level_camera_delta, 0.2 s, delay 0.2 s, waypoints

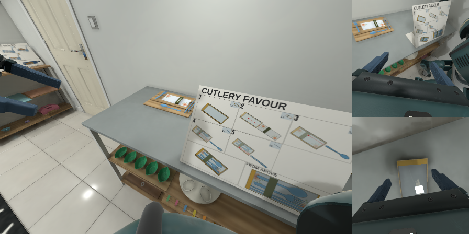R 666 373 258, 22 97 -13, -49 0 -87, 107. L -273 106 220, 74 60 31, 37 2 -93, 110. Base. Head -9 37. Camera 425, 0 60 80, 100 0 0

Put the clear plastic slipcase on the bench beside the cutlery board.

R491507503501511502500 B500500500
